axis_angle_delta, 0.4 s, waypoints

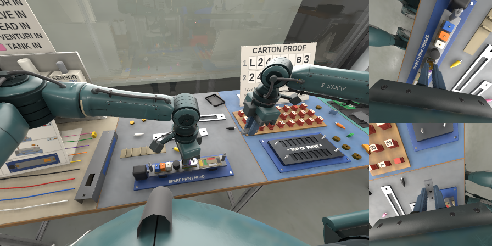R 419 -288 926, 0 0 -100, -100 -1 0, 17. L 361 -49 881, 0 0 -100, 98 20 0, 10. Base. Head -8 45. Camera 109 -11 1302, 70 -10 -71, -14 -99 0

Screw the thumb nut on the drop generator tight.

right position: 0.0 0.0 0.0; gripper: 0.0
left position: -0.1 0.1 0.3; rotation: 0.07 -0.01 1.00 6.6; gripper: 1.1
base: 0.0 0.0 0.0
